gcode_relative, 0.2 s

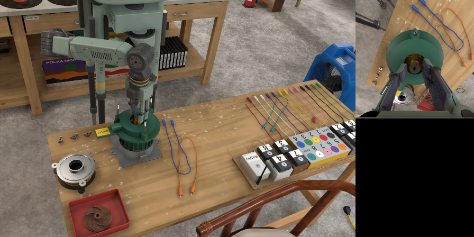R 554 -114 187, 0 0 -100, 87 50 0, 38. Base. Camera 1357 -430 998, -62 38 -69, 41 90 13

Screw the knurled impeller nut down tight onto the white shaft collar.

G91 G1 X0.5 Y0.1 Z-0.3 A-0.1 B0.0 C24.5 S38.2
